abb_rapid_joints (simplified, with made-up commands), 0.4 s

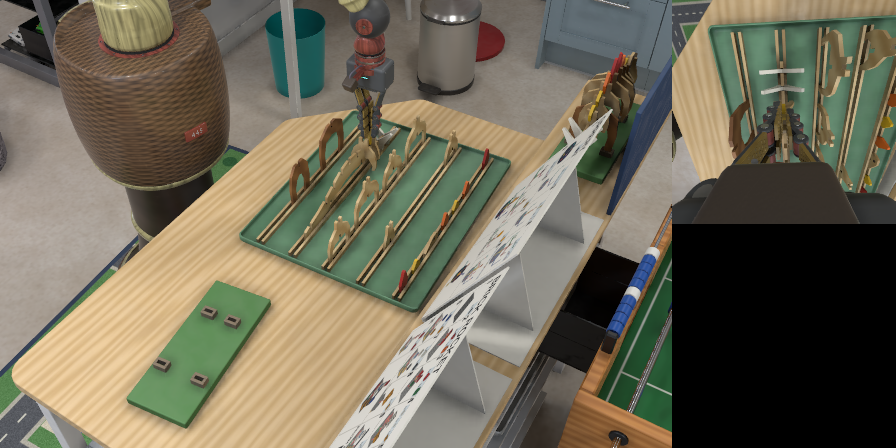R joints -29 24 37 90 0 28 -77, 510 266 104, 1 1 -100, 96 27 1, 5. Torso joints 294. Base. Camera 1472 -710 1171, -53 47 -71, 69 72 -3
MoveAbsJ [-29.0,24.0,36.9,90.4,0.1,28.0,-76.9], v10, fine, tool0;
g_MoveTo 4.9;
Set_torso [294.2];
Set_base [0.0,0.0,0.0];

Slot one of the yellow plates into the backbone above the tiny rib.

MoveAbsJ [-29.0,23.9,37.0,90.5,0.0,28.0,-76.9], v10, fine, tool0;
g_MoveTo 19.9;
Set_base [0.0,0.2,0.0];
